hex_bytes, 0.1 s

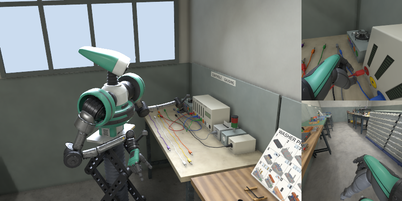R -60 758 1150, 56 80 -22, -37 1 -93, 72, tips 15 -12 123, 15 106 124, 6 43 74, -10 40 66, -22 39 60. L 293 792 2100, 57 81 13, 23 0 -97, 10, tips 14 -30 124, 15 -65 125, 6 -45 70, -10 -41 63, -22 -39 57. Base. Camera 850, -1 30 95, 100 5 0

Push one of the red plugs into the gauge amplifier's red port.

800800800800800800416800800800800800800800800800800800800800800800800800800800800800E5D80E8158088008008008007FD80D801808812800800800800800800
